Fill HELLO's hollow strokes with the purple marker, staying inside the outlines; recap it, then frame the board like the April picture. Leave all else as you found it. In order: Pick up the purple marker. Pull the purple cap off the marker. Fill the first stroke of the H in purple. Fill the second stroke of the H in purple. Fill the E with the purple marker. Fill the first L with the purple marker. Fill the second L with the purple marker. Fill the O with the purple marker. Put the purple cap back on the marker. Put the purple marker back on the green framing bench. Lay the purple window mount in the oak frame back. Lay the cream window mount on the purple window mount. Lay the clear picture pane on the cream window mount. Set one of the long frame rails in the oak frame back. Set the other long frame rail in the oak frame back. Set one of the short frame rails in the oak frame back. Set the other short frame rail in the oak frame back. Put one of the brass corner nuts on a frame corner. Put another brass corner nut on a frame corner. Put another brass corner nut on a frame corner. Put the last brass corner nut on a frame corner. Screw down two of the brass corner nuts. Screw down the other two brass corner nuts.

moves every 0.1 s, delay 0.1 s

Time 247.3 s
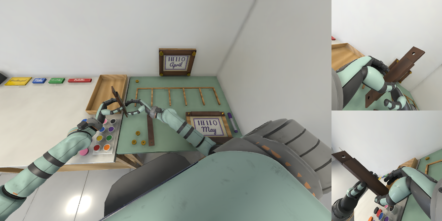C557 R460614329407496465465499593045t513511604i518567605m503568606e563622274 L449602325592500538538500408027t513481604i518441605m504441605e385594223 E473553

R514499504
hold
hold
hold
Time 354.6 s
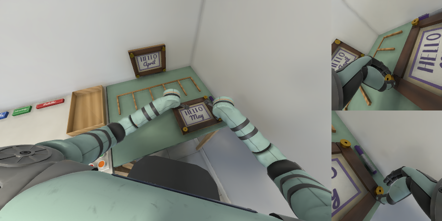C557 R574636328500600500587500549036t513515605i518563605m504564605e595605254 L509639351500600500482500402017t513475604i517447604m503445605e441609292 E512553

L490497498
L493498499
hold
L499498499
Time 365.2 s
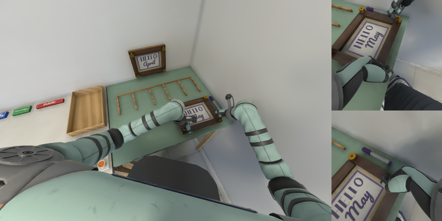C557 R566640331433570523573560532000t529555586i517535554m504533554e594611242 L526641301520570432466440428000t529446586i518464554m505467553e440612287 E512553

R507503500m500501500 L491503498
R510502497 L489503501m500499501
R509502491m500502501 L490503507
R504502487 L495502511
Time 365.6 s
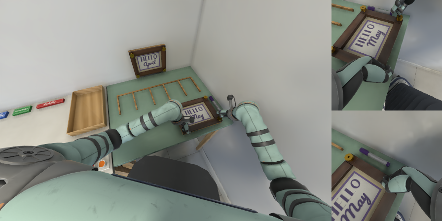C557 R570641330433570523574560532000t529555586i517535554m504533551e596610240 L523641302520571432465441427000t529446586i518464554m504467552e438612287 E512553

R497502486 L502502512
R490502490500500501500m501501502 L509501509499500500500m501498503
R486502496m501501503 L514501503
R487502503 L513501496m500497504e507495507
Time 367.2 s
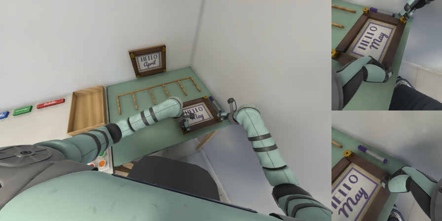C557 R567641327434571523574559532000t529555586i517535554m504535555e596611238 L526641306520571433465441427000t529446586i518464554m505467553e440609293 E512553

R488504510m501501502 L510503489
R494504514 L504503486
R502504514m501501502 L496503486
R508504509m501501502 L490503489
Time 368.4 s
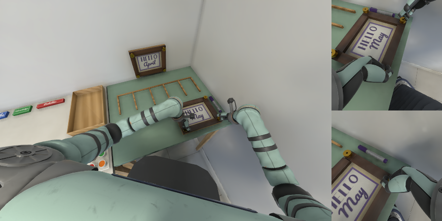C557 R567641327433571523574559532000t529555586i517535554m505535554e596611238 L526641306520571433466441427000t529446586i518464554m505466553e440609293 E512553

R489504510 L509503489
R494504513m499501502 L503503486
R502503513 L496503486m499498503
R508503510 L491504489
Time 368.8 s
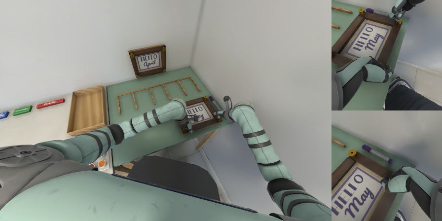C557 R566641332433571523574560531000t529555586i517535554m504534553e594611243 L527641301520571433465441427000t529446586i518464554m505466554e440610291 E512553

R513503503m500502503 L487504495
R513502496m500502504 L486504502
R509502489 L489504509
R503503486 L496503513
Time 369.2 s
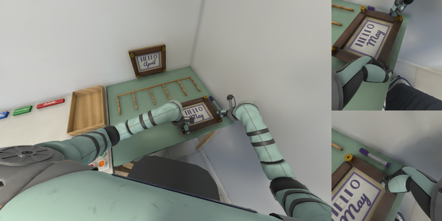C557 R570641331433571523574560532000t529555586i517535554m504534554e596610241 L523641302520571433465441427000t529446586i518464554m504466553e436610291 E512553

R496503486 L503503513
R490503490 L509503509
R486504496 L513503503
R486504503m501501502 L513503496
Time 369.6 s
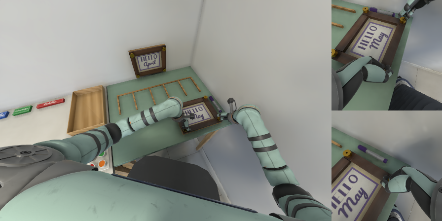C557 R566641327433571523574559532000t529555586i517535554m504534555e596611238 L526642306520571433466441427000t529446586i518464554m505466553e440609293 E512553

R489504510 L509503490
R495504513m501501502 L503503486
R502504513m500501502 L497503486m500498504
R508503510m500501502 L491503489
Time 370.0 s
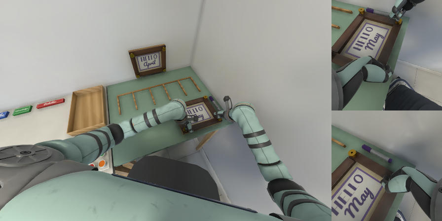C557 R566641332433571523574560531000t529555586i517535554m505533553e594611243 L527641301520571433465441427000t529446586i518464554m504466555e440610292 E512553

R513503503 L487504495e488505492
R513503496 L486504502m501499502
R509502489m500502503 L489504509
R503502486 L496503513
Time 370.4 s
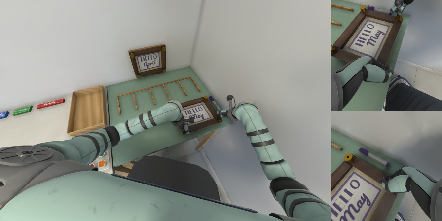C557 R570641331433571523574560532000t529555586i517535554m505533553e596610241 L523642302520571433465441427000t529446586i518464554m505466554e436610291 E512553

R496503486m500502503 L503503513
R491503491 L508503509m500498503
R487503497 L512503502
R488503501 L511502498
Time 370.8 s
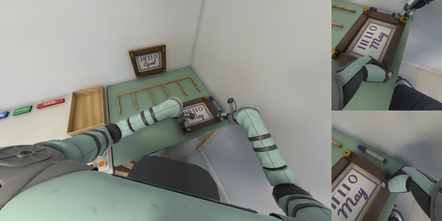C557 R567641327433571523574559532000t529555586i517535554m505534554e596611238 L526642306520571433466441427000t529446586i518464554m505467553e440609293 E512553

R493503501
R496503500 L502502499m499497504
hold
hold
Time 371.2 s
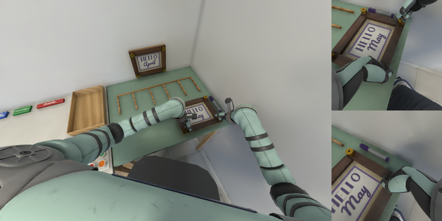C557 R566641328433571523574559532000t529555586i517535554m505534555e595611239 L527642306520571433466441427000t529446586i518464554m505466553e441609293 E512553

R495503505m500501501 L503503494
R494504511 L504503489
R499503513 L500503486
R505503511 L494503487
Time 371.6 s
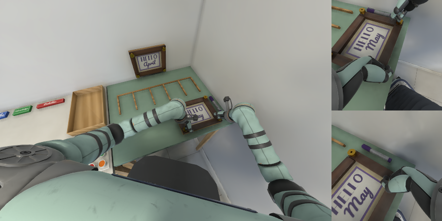C557 R565642331433571523574560532000t529555586i517535554m505534553e594611242 L527641303520571433466441427000t529446586i518464554m504465555e440610292 E512553

R510502506 L489504492
R513502499 L486504498
R511502492m500502503 L488504506
R507502488 L492504511m501499502
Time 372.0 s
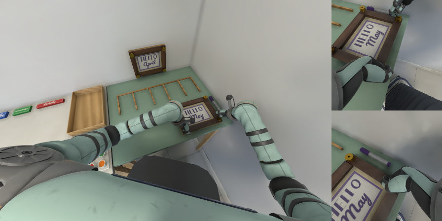C557 R570642331433570523574560532000t529555586i517535554m504534553e596610241 L523642302520571433465441427000t529446586i518464554m504466554e436610291 E512553

R500502487 L498503513m501499502
R493503488 L505503512
R488503493m501501503 L510503507m501498503e513500501
R485503499m501501502 L512502500
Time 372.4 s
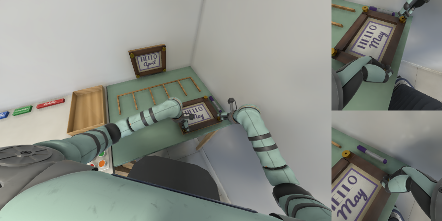C557 R567641327433571523574559532000t529555586i517535554m504534555e596611238 L525642306520571433466441427000t529446586i518464554m505467553e439609292 E512553

R487504506 L511502493
R491504511 L507503488m500498504
R497504513 L500503485
R504503512 L493503486
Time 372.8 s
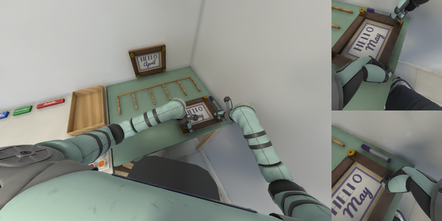C557 R565642332433571523574560531000t529555586i517535554m505533553e594611242 L527641302520571433466441427000t529446586i518464554m505466555e441610291 E512553

R510503507 L488504492m499499502
R513502500 L486504498
R511502493m499502504 L488504505
R507502487 L492504510
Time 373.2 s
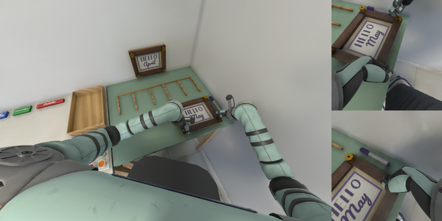C557 R569642332433570523574560532000t529555586i517535554m505533553e596610242 L523642302520571433465441427000t529446586i518464554m504466554e436610290 E512553

R500502486m500502504 L498503513
R493503488 L504503512
R488503493 L510503507m501498503
R485504499 L513502500
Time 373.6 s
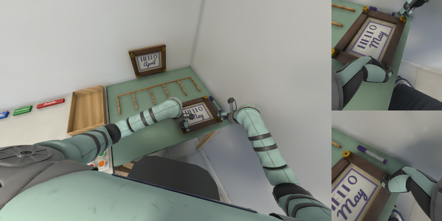C557 R568641327433571523574559532000t529555586i517535554m504534555e596611238 L525642306520571433466441427000t529446586i518464554m505467553e439609293 E512553

R487504506 L511502493
R491504511 L507502488
R497504513m500501501 L500503485m500498504
R504503512 L494503486m500498503
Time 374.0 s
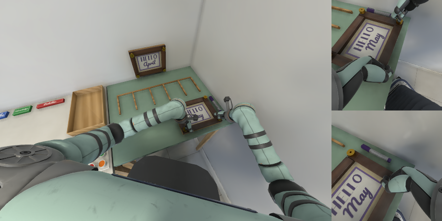C557 R565642331433571523574559531000t529555586i517535554m505533553e594611242 L527642303520571433466441427000t529446586i518464554m505466555e440610292 E512553

R509503507 L488504492e490506491
R512503500m500502503 L486504498
R511502492 L487504505
R507502487 L491504510m500499501
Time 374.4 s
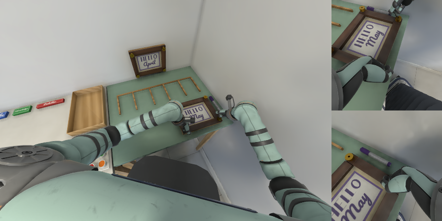C557 R569642331433570523574560532000t529555586i517535554m504533553e596610241 L523642302520571433465441427000t529446586i518464554m504466554e437610290 E512553

R501502486m500503504 L498504512
R494503488 L505503512
R488503493 L510502507
R485504499m501501502 L513502501
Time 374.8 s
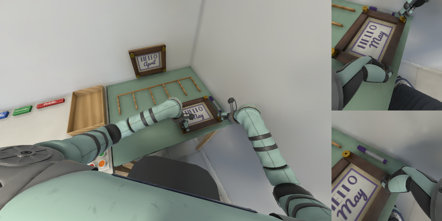C557 R568641327433571523574559532000t529555586i517535554m504535555e596611238 L525642306520571433466441427000t529446586i518464554m505467552e439609292 E512553

R487504506m501501502 L511502493m500498504
R490504511 L506502487
R496504513m500501501 L500503485m500498504
R503504512m500501501 L494503487
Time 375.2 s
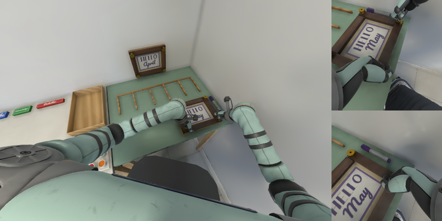C557 R566642332433571523574559531000t529555586i517535554m505534553e594611242 L527641302520571433465441427000t529446586i518464554m504466555e441610292 E512553

R509503507m500501502 L488504492
R513503500 L486504498
R511502493 L487504505
R507502488 L491504510m501499501
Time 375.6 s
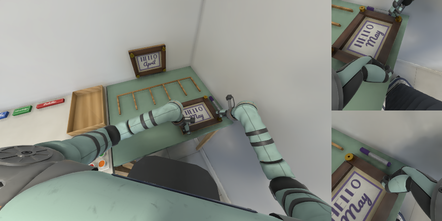C557 R569642331433570523574560532000t529555586i517535554m505533553e596610241 L523641302520571433465441427000t529446586i518464554m504466555e436610291 E512553

R500502486m500502504 L498504512
R494503488 L504503511
R494503492m500501503 L504502508
hold
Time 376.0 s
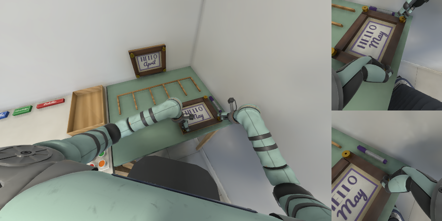C557 R569641327433571523574559532000t529555586i517535554m504534555e597611238 L524642306520571433465441427000t529446586i518464554m505467552e438609293 E512553

L500502501m500498504
hold
Rm500501501
R498500499 L500498500m500497505
R498495499 L500493500
R498488499 L499487500
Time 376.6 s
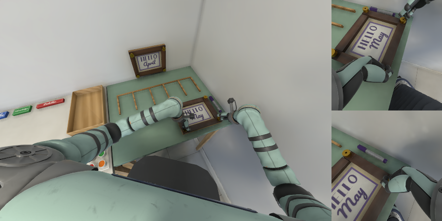C557 R568640327433570523573560532000t529555586i517535554m504535556e596610237 L524640306520571432466440428000t529446586i518464554m505464557e437608293 E512553

R498482501m501500499 L498483502m499500500e501495505
R494482513m500499498 L494483514m500502497e500492509
R489486528m500499498 L490486528m500502497e498488514
R486492540 L486492540e498487515
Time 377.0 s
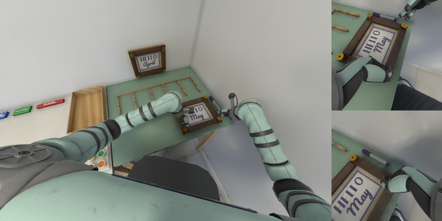C557 R565634336432570523573561532000t529555586i517535554m504534554e596608245 L521634315520570432465440428000t529446586i518464554m505466554e437605297 E512553

R484497545 L484497546e500488514
R484499546 L484499547
R484498545 L485500544
R484497545 L488504533
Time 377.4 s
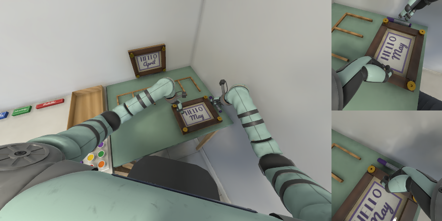C557 R559634353432570522573561531000t529555586i517535554m504534554e588603263 L515634332520570431465439428000t529446586i518464554m505466554e437599303 E512553

R484499543 L491508522
R488504534 L495507514
R492508523 L497504508
R495507514
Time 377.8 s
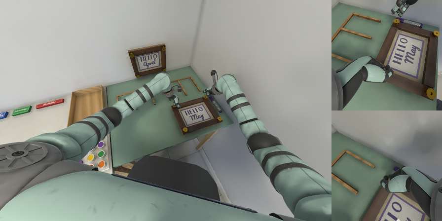C557 R554636368432570522573561532000t529555586i517535554m504534554e579595277 L513637340520570431465440428000t529446586i518464554m505466554e439597304 E512553

R497504507
R499501502
R500499500
hold
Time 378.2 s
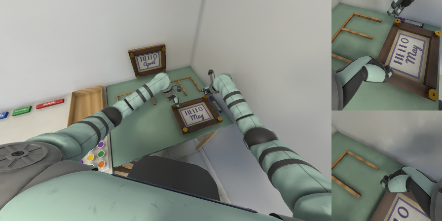C557 R553637371432570523573560532000t529555586i517535554m504534554e577594279 L513637340520570432465440428000t529446586i518464554m505466554e439597304 E512553

hold
R499504499 L499504500
R499508500 L499509500
R500508499 L499509500
R501506499 L499506499
